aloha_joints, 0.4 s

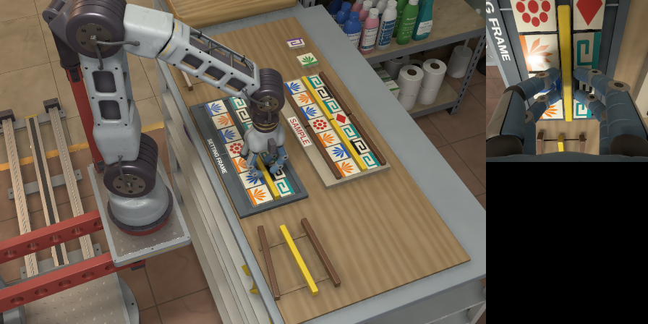R joints 19 -6 132 0 54 -19, 627 -107 51, 0 0 -100, 100 -1 0, 19, tips 18 -17 147, 18 17 147, -18 18 147, -18 -18 147. Torso joints 245. Base. Camera 245 -946 1165, 23 60 -77, 93 -36 0
[0.338, -0.099, 2.301, 0.003, 0.938, -0.330, 0.15, 0.018, -0.017, 0.147, 0.018, 0.017, 0.147, -0.018, 0.018, 0.147, -0.018, -0.018, 0.147, 0.245, 0.000, 0.000, 0.000]

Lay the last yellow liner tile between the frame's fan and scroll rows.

[0.514, -0.068, 2.224, 0.003, 0.985, -0.506, 0.21, 0.018, -0.021, 0.147, 0.018, 0.021, 0.147, -0.018, 0.021, 0.147, -0.018, -0.022, 0.147, 0.245, 0.000, 0.000, 0.000]
